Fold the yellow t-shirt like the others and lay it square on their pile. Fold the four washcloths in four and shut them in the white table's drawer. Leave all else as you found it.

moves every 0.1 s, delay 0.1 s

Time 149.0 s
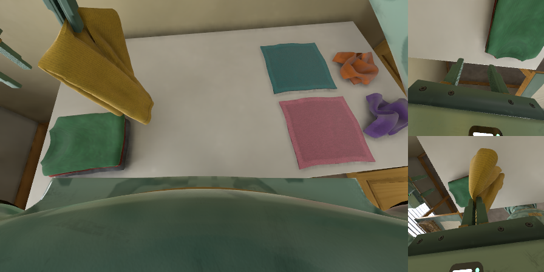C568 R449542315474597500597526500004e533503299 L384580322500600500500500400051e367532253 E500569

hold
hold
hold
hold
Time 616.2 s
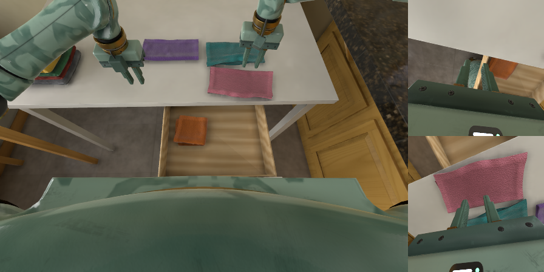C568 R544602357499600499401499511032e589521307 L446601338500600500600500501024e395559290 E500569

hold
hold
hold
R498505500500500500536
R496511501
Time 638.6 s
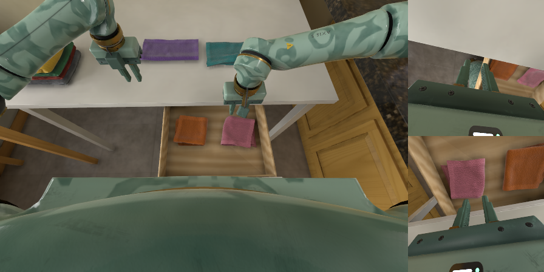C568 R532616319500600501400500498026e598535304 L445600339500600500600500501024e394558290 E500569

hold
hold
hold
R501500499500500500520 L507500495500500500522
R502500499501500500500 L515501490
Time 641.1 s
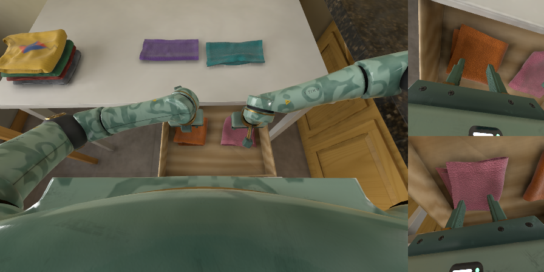C568 R541644315501598520400501499046e601553299 L488643315499598520600500501046e420588284 E500569

R500526502 L500527502
R500518502 L500518502
R500509501 L500509501
hold
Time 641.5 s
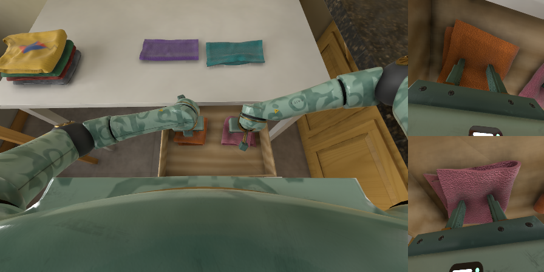C568 R541653316500598520400501499046e599558299 L488653317500598520600500501046e421591282 E500569

hold
L500502501500499500500
hold
hold
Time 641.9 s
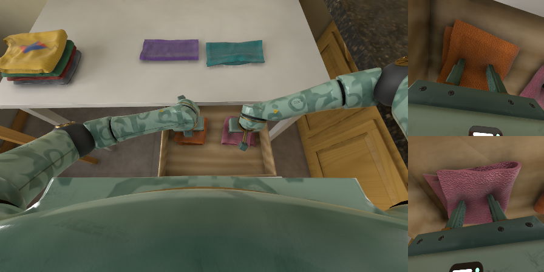C568 R541653316500598520400501499046e599558299 L488653317500598520600500502046e421591282 E500569

hold
R500503501
R500501501 L499500500
R500501500
R500501500
R500500500 L500500500
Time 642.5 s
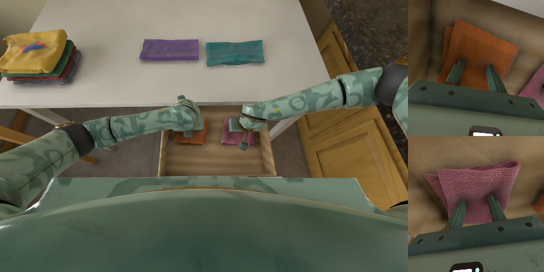C568 R541652316500598520400501499046e599557299 L488653316500598520600500502046e421591282 E500569

hold
hold
R500500500
hold
L500500500
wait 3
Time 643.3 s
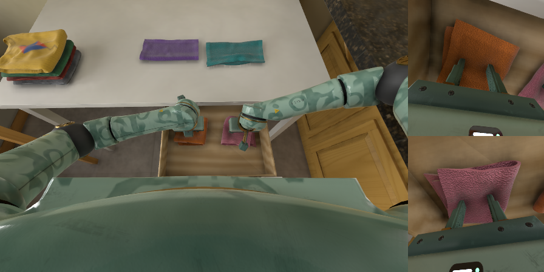C568 R541652316500598520400501499046e599557299 L488652316500598520600500502046e421591282 E500569

R500500502 L499500502
R500500504501499500500 L499500504
R500500507501498500500 L499500507
R500500509500498500500 L500499509500499500500
R500499510500498500500 L500499509
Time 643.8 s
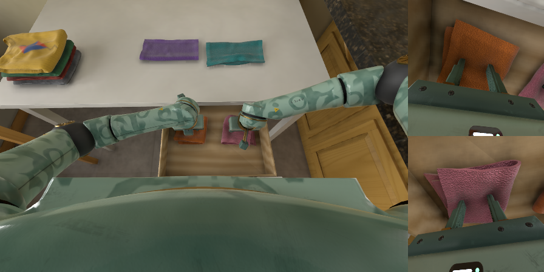C568 R541652318500598521400501496046e599556300 L488652319500598520600500502046e422590283 E500569

R500499509500498500500 L499499509500499500500
R499499509501497501500 L499499509
R499499509 L500499509501499500500
R500499509500498500500 L500499508
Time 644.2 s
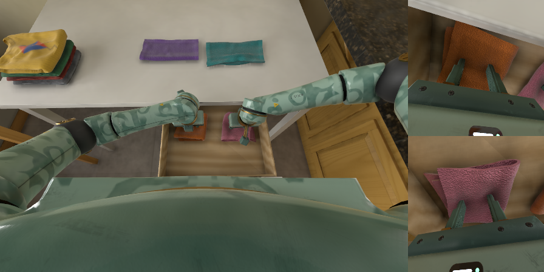C568 R540652322498598521400500493046e599556300 L488652322499598521600500503046e423589284 E500569

R499499509500498500500 L500499508500499499500
R499499507500498500500 L500500507
R500499505 L500500504500499500500
L500500502
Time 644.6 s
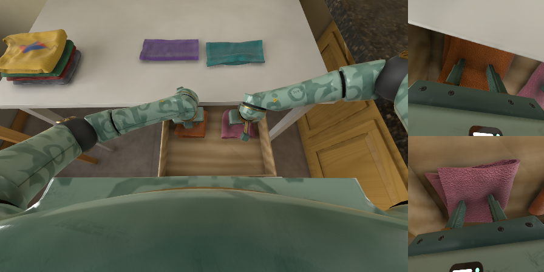C568 R540651325498598521400500490046e598555300 L488652325500598520600499505046e423589285 E500569

hold
hold
hold
R500492499500499500490 L500492498
R500483498500499500490 L500483497
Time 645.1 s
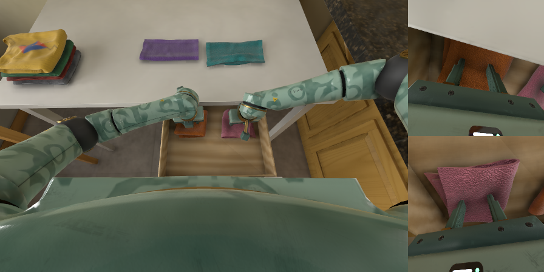C568 R540651325498598521400500490046e599554300 L488651325499598521600500505046e423589285 E500569

R500475496501500499490 L499475496
R500470493500500499494 L499469495500501500500
R503469489498502500500 L495467494498501500500
R508471486496503500500 L491468493496501500500
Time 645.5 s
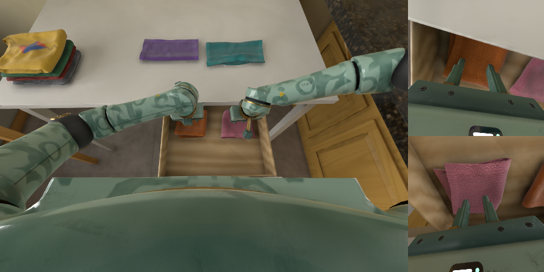C568 R540640323498598521401501490030e602546301 L488640323500598521600499504046e420585287 E500569

R512473483495504499500 L485470494495502500500
R515476481495504499500 L481471495495502500500
R517482480495504500500 L479472496495502500500
R518487479494504500500 L479473498495501500500
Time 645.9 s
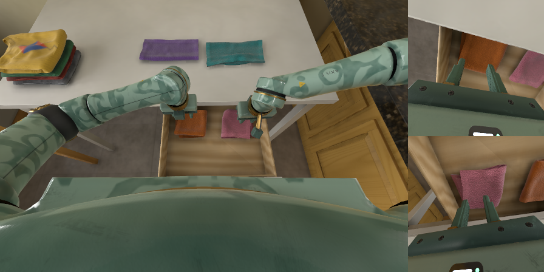C568 R546629315500599514400500495030e610539297 L481627321501599514600499502046e412578289 E500569

R518491479495502500500 L480473503495501501500
R518494480496501500500 L480474509495500501500
R518496480496500499500 L481476514496500500500
R518497481496500499500 L481478518496500500500
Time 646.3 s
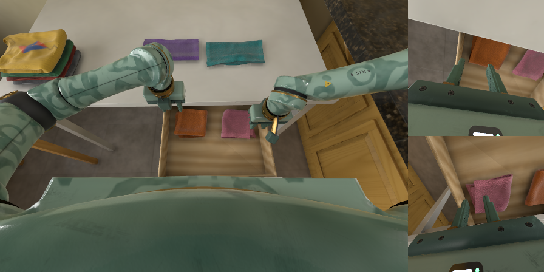C568 R554625307500600508400500498030e617536291 L472616323500600507600500501046e406570292 E500569

R517497482496500500500 L483480521496500500500
R516498483497500500500 L485481524497500500500
R513499484497500500500 L488484526497501501500
R511499485497500500500 L490487529497501501500
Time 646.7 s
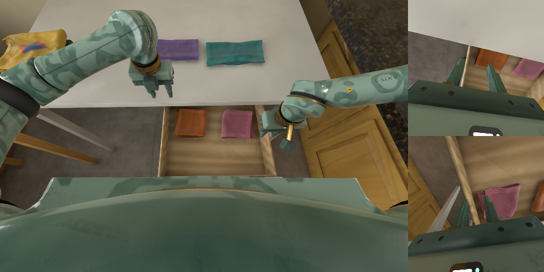C568 R561624299500600503400500498030e624535284 L465607332501600502600499501046e405563295 E500569

R508500487 L493491531498501500500
R507502488 L495493533500502500500
R505503490 L497495533500503500500e518499510
R504503491 L498496533e521500510
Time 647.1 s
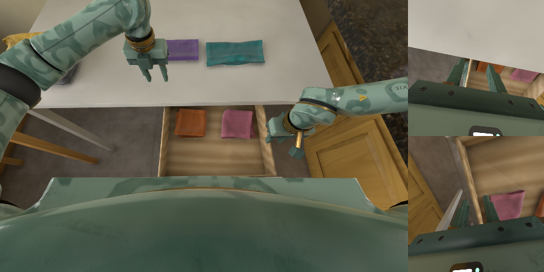C568 R564625294500600501400500498030e627536280 L463603346501600500600499499046e411560300 E500569

R503505493 L498497533501502501500
R503506494e503507495 L498497534501502501500
R503506495e503509494 L500498534501502500500
R502506496e503508495 L501500533501502500500
